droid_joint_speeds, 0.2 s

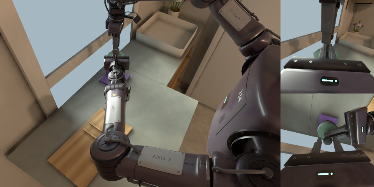R joints 117 9 -140 51 -72 49 108, 646 -199 245, 0 1 -100, -33 94 1, 38. L joints 71 13 -99 73 15 -4 -104, 644 -195 206, 56 -83 -9, -83 -56 0, 7. Torso joints 786. Base. Camera 269 407 757, 21 -60 -77, -88 -46 12

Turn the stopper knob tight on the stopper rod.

[0.12, -0.06, -0.28, 0.14, 0.32, 0.22, -1.80, 0.66, 0.00, 0.00, 0.00, 0.00, 0.00, 0.00, 0.00, 1.00, -0.001, 0.000, 0.000, 0.00]
